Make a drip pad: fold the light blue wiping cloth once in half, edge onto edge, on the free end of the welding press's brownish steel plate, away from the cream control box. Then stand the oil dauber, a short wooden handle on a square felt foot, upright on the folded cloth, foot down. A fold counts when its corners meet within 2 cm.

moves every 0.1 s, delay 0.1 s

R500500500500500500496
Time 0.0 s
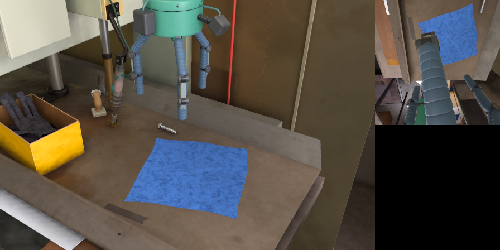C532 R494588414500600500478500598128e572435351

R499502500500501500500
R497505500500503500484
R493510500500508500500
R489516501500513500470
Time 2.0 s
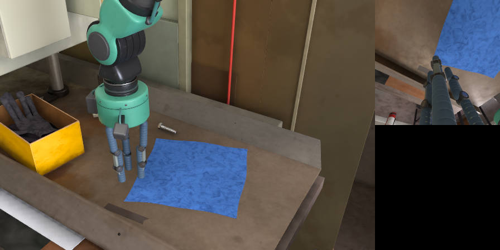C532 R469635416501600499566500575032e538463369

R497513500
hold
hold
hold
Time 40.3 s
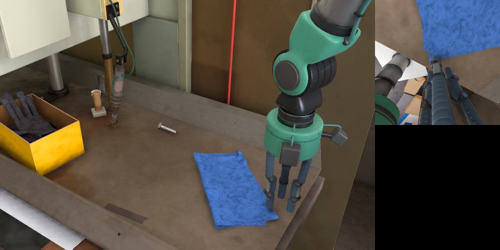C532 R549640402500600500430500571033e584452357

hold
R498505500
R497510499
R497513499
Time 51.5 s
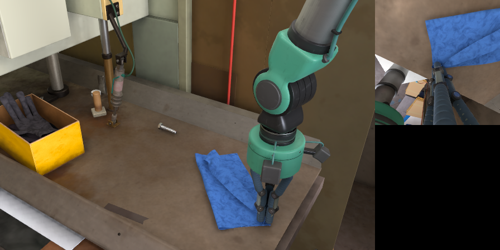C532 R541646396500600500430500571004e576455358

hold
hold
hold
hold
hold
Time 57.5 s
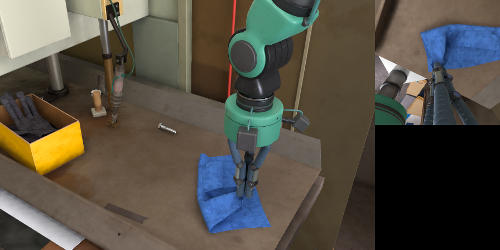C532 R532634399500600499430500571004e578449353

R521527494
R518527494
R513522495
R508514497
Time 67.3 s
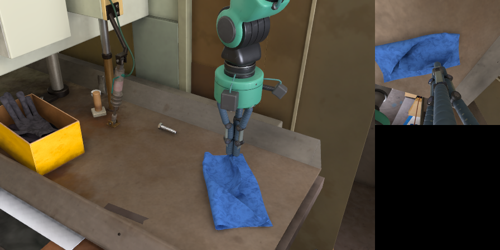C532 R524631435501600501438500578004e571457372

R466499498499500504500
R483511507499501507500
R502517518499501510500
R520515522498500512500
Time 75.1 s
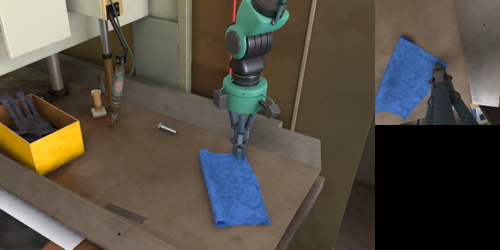C532 R532644451500600500516500599002e571464388

R497473498500508500500
R498481499500505500500
R499492500
R500497500499501500500
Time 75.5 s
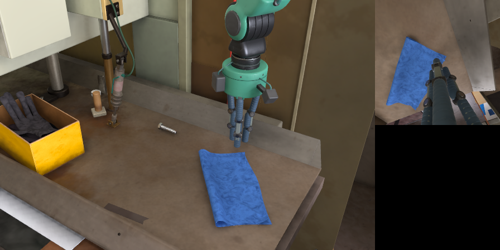C532 R531634451500600501526500597020e573459384

hold
hold
R500499495500501500500
R501500487500502500495
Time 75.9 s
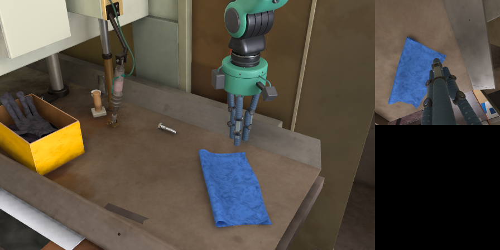C532 R531634451500600500527500596020e573459384

R502501475500504500500
R504502463500506500491
R505502453500507500500
R506503448500508500497
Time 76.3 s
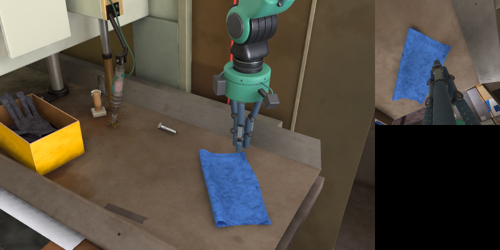C532 R532634439500600500533500594011e574455376

R506503446500508500500
R506503446499509500500
R505503447499509500500
R505504447499508500494
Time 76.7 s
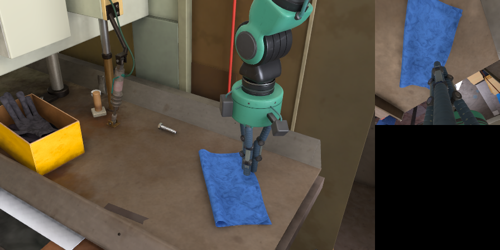C532 R535636417500600501544499590006e575451365

R505506453499507500500
R506509461499506500500
R505516474
R504519486499501500500
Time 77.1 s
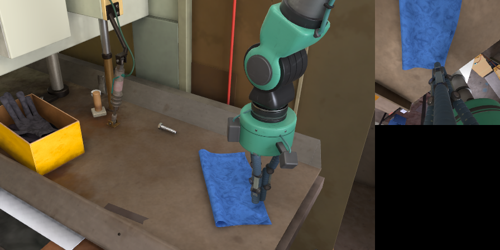C532 R538639399500600501553499585002e575450359

R503517495
R502512499
R502508499
R501507500
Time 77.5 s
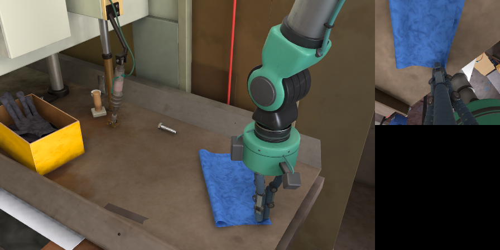C532 R539645396500600500553500585002e572453361

R501504500
hold
hold
R500500500
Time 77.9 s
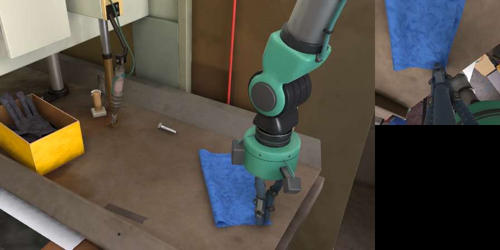C532 R539647396500600500553500585002e571454362

hold
hold
hold
R500493500501501500510
R500484501502501500500
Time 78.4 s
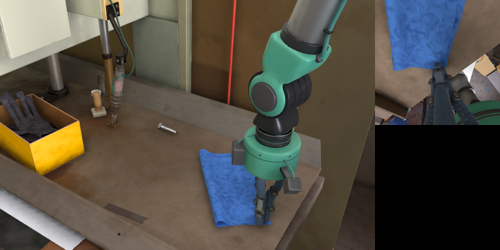C532 R539646396500600500553500585002e572454362

R497470503504502500500
R493461506506503499515
R480463516507504499500
R467472527508504499500
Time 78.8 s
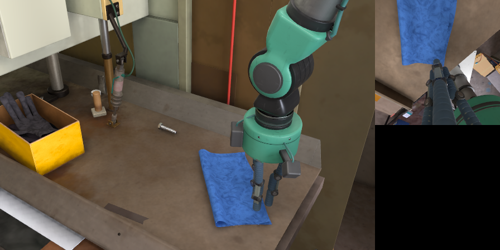C532 R537634398500600507556494583017e577447354

R458485535508504498500
R455493537507504498503
R455497536507504499500
R453497538507504500500
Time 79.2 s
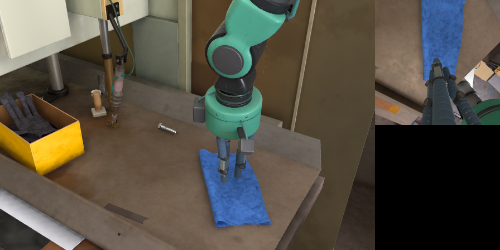C532 R517628414504598518561483577020e570450354

R454497536508504500500
R454497537508504500504
R454498538508503500500
R454497537508503500500
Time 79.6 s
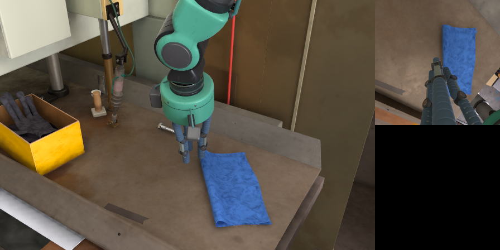C532 R498627429506596528565475572024e558458359

R454496537508503500500
R454497538508504500504
R455497537508504500500
R455498536508503500500
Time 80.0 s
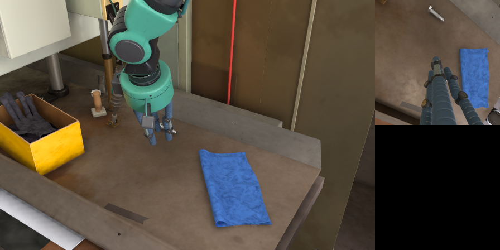C532 R479626444509592537569467565028e546467365

R454498537508503500500
R454499537508503500504
R456502534
R457503533
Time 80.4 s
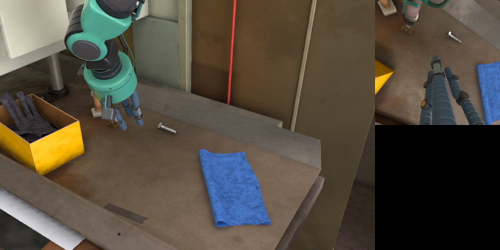C532 R462625457511589545571461559032e537476369

R459506532
R459507531501500501504
R462509530
R466509531501499501508
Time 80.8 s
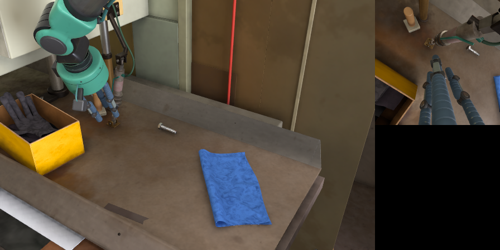C532 R445627470512589545572461558036e526489376

R471511530
R474511529501499501508
R477512529
R480512528500499500503
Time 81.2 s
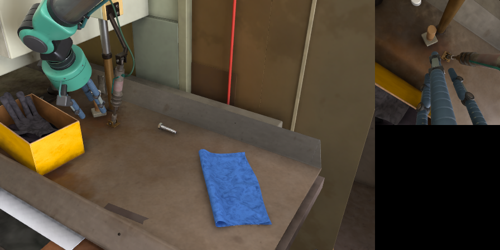C532 R431632484511588545572461558052e516508385

R485509523
R489507516
R495503508501500501500
hold
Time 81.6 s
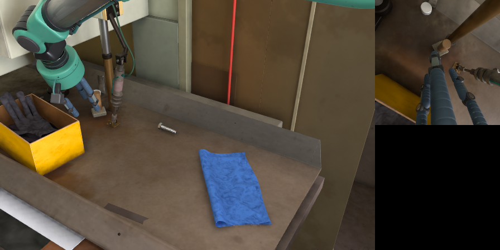C532 R426635491512589545571461558055e513516389

hold
hold
hold
R500501506
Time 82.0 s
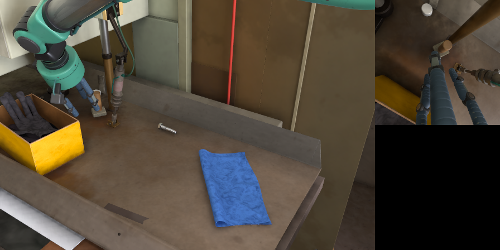C532 R426635491511588546571461558055e513517389

R500501512
R502504519500499500500
R505505522500499501496
R510505523
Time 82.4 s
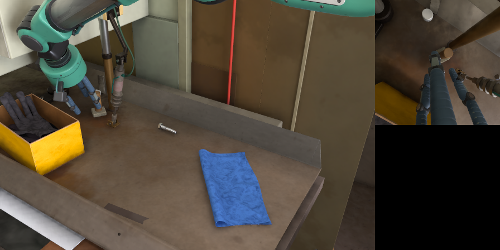C532 R427636498511588546571461559055e513521393

R513505521501500500494
R512505516
R509503512
R506501507
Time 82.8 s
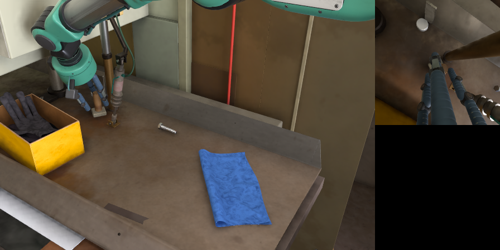C532 R432639505511588546571461558049e515523397

hold
hold
hold
R500499500500500500460
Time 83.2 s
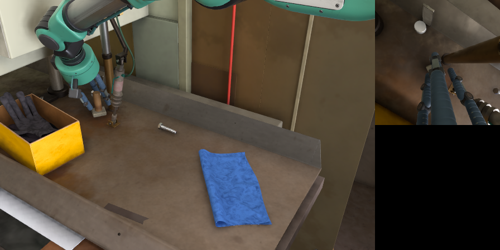C532 R432639505511588546571461558049e515523397

R500499500500500500460
R500499500500500500460
hold
R500500500500500500460
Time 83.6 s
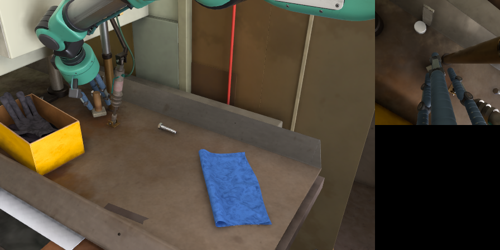C532 R432639505511588546571461558031e515523397

R500500500500500500469
hold
hold
R499497497500500500500
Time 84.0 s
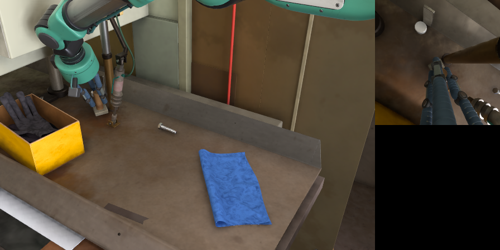C532 R432638505510588546571461558026e515523397

R496493493
R491491484
R487492474
R488493467
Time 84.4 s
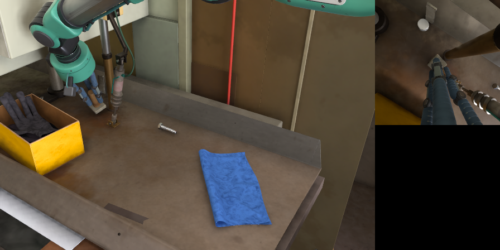C532 R429635499510588546571461558022e514519394

R494493463
R508493463
R519491462
R529489463
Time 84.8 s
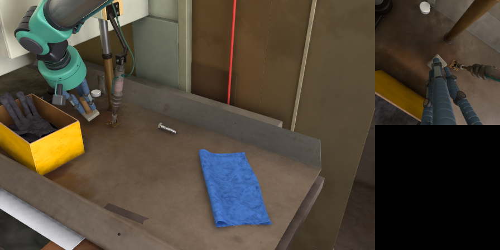C532 R431632484510588547571461558022e516507385

R533491464
R537493465
R541494465
R544496467
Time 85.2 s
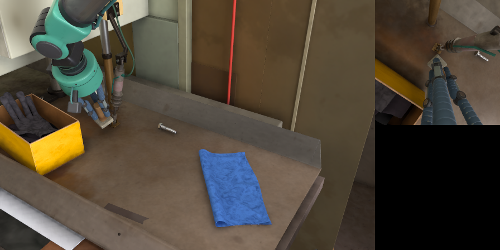C532 R443629471509588547571461559022e523494379

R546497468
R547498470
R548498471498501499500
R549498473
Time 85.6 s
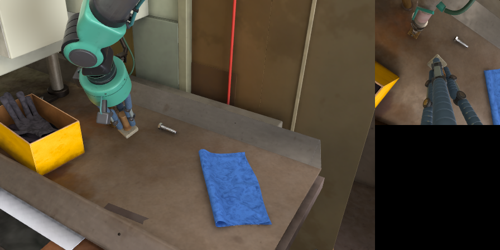C532 R465628457509588546571462559022e537478369

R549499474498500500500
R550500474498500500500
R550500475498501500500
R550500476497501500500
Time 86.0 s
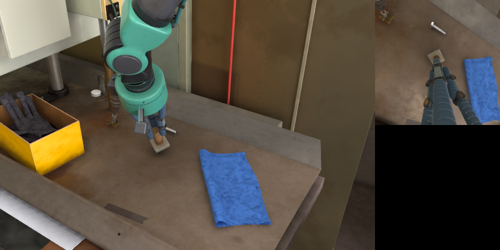C532 R485628446509589545572463560002e549468363

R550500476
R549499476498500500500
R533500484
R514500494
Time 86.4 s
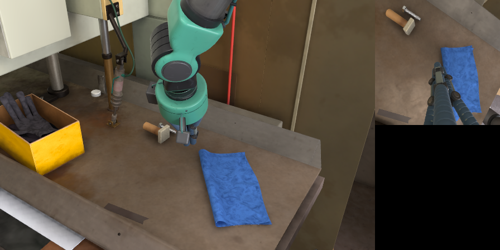C532 R504628437507590542572466561002e561461358

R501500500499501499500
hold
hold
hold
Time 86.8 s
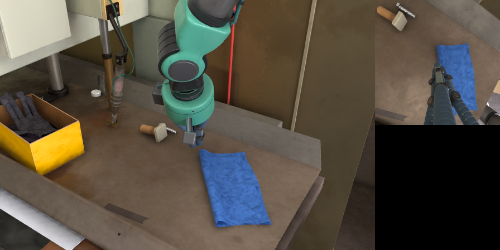C532 R504628437508591542572466560002e561461358

R499500501500500500510
R498500504499501501504
R495501509498502503510
R490502517496504505500
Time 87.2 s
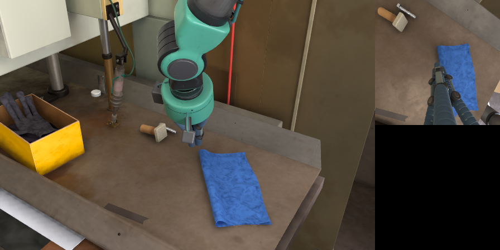C532 R503628439508591540573468560002e560461360

R486503525494506507522
R481504533492508509500
R479505537491509510526
R477504539491510511500
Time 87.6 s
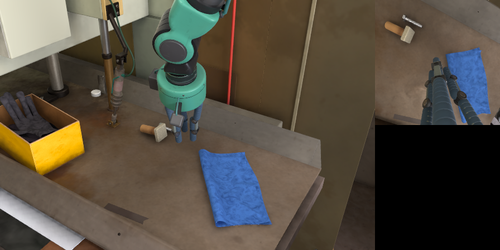C532 R496630451501595530582483554035e557463371

R477504538491509512511
R477505535492509511500
R478506531493508510500
R478507526496505506500
